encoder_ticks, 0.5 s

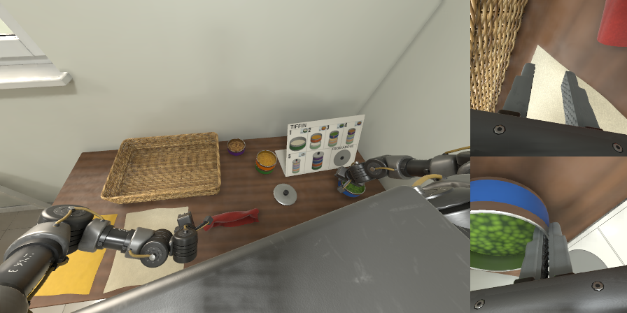R joints 14 77 -67 85 -20 -28 -43, 326 -685 59, 26 -33 -91, 79 61 0, 4. L joints 52 19 -128 115 20 -92 17, 367 98 95, 62 2 -79, -79 0 -62, 30. Torso joints 928. Base. Camera 120 -25 815, 56 -19 -81, -32 -95 0
2208,2928,1290,3018,1815,1735,1558,4,2645,2260,589,3355,2271,997,2237,30,928,0,0,2048

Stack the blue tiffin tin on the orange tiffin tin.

2234,3017,1322,3204,1728,1669,1609,0,2644,2261,590,3355,2271,998,2237,30,928,0,0,2048
